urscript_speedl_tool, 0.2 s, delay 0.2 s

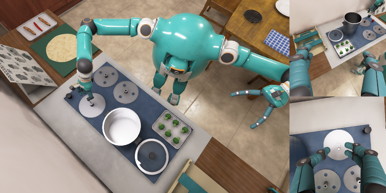R -309 854 367, -23 94 -24, -71 0 70, 36, tips 0 -28 144, 12 25 146, -12 25 146. L 439 607 210, -69 67 -26, -33 3 94, 126, tips 0 75 145, 12 -74 147, -12 -74 147. Base. Camera 1028, 4 92 40, 100 -4 0

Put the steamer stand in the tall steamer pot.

speedl(in_tool([-0.006, 0.001, 0.020, 0.00, 0.00, 0.00]), a=5) # right
rq_move(170) # right
set_thumb([0.000, 0.000, 0.000]) # right
set_index([0.000, 0.000, 0.000]) # right
set_middle([0.000, 0.000, 0.000]) # right
speedl(in_tool([0.000, 0.000, 0.000, 0.00, 0.00, 0.00]), a=5) # left
rq_move(0) # left
set_thumb([0.000, 0.000, 0.000]) # left
set_index([0.000, 0.000, 0.000]) # left
set_middle([0.000, 0.000, 0.000]) # left
set_base([0.000, 0.000, 0.00])
